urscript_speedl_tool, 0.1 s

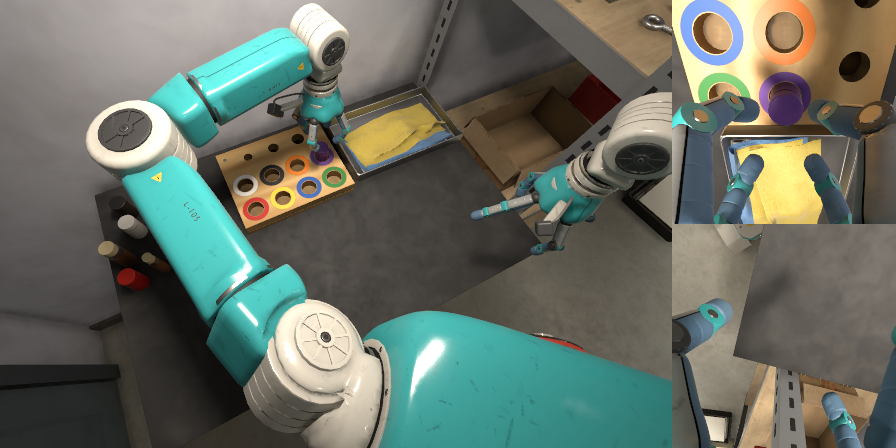R 344 471 222, 0 100 1, 0 -1 100, 92, tips 0 -53 123, 96 0 108, 0 52 123, -96 0 109. L -10 530 441, 1 100 1, -94 1 33, 49, tips 0 31 123, 31 0 123, 0 -31 123, -31 0 123. Base. Camera 642, 3 91 40, 100 -4 0

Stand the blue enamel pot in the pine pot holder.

speedl(in_tool([0.001, -0.004, -0.001, 0.00, 0.00, 0.00]), a=5) # right
rq_move(68) # right
set_thumb([0.000, 0.000, 0.000]) # right
set_index([0.000, 0.000, 0.000]) # right
set_middle([0.000, 0.000, 0.000]) # right
set_ring([0.000, 0.000, 0.000]) # right
speedl(in_tool([0.003, -0.001, -0.002, 0.00, 0.00, 0.00]), a=5) # left
rq_move(156) # left
set_thumb([0.000, 0.000, 0.000]) # left
set_index([0.000, 0.000, 0.000]) # left
set_middle([0.000, 0.000, 0.000]) # left
set_ring([0.000, 0.000, 0.000]) # left
set_base([0.000, -0.009, 0.16])
